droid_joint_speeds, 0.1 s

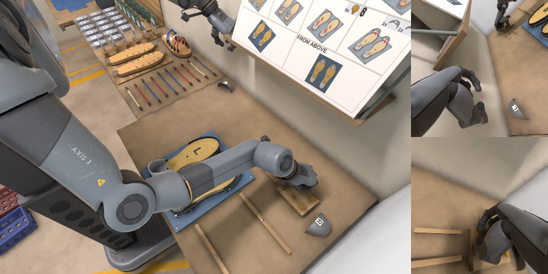R joints 6 30 -14 73 6 -45 46, 563 -442 868, 0 0 -100, 89 -46 0, 2, tips 17 32 108, 25 58 109, 6 44 75, -13 40 66. L joints 65 50 -79 90 78 -32 -18, 653 79 1057, 21 5 -98, -37 93 -3, 12, tips 17 -26 107, 26 -66 109, 6 -44 75, -13 -40 66. Torso joints 861. Base. Camera 199 -577 1529, 27 54 -79, 86 -51 -6

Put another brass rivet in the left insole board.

[0.00, 0.00, 0.00, 0.00, 0.00, 0.00, 0.00, 1.00, 0.009, 0.015, -0.009, 0.000, -0.020, -0.002, 0.000, 0.000, 0.000, 0.000, 0.000, 0.000, 0.00, 0.00, 0.00, 0.00, 0.00, 0.00, 0.00, 0.87, 0.000, 0.000, 0.000, 0.000, 0.000, 0.000, 0.000, 0.000, 0.000, 0.000, 0.000, 0.000, 0.000, 0.000, 0.000, 0.00]
